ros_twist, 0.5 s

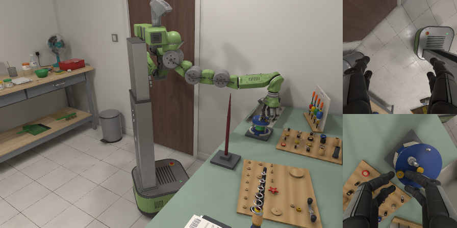R 597 -526 128, 0 0 -100, 6 100 0, 20, tips 18 -18 147, 18 18 146, -18 18 146, -18 -18 147. L 37 471 124, 0 0 -100, 0 -100 0, 126, tips 18 74 147, 18 -74 147, -18 -74 147, -18 74 147. Base. Camera -387 -1713 820, 26 87 -41, 96 -29 -3

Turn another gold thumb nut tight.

right_twist: {linear: {x: -0.003, y: 0.015, z: 0.000}, angular: {x: 0.00, y: 0.00, z: 0.82}}
right_gripper: {position: 0.020}
right_thumb: {thumb_x: 0.000, thumb_y: 0.000, thumb_z: 0.000}
right_index: {index_x: 0.000, index_y: 0.000, index_z: 0.000}
right_middle: {middle_x: 0.000, middle_y: 0.000, middle_z: 0.000}
right_ring: {ring_x: 0.000, ring_y: 0.000, ring_z: 0.000}
left_twist: {linear: {x: 0.000, y: 0.000, z: 0.000}, angular: {x: 0.00, y: 0.00, z: 0.00}}
left_gripper: {position: 0.126}
left_thumb: {thumb_x: 0.000, thumb_y: 0.000, thumb_z: 0.000}
left_index: {index_x: 0.000, index_y: 0.000, index_z: 0.000}
left_middle: {middle_x: 0.000, middle_y: 0.000, middle_z: 0.000}
left_ring: {ring_x: 0.000, ring_y: 0.000, ring_z: 0.000}
cmd_vel: {linear: {x: 0.000, y: 0.000}, angular: {z: 0.000}}
